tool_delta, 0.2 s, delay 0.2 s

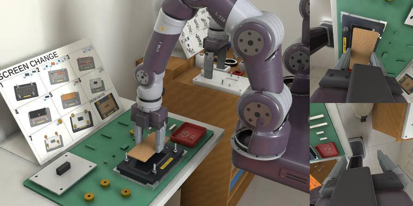R 216 505 1210, 0 100 0, 54 0 84, 94. L -12 604 890, 0 100 0, -85 0 53, 61. Base. Camera 682, 0 47 88, 100 -1 0

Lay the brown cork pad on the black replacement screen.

R501500500500500500500 L500493529501500500495 B500500500
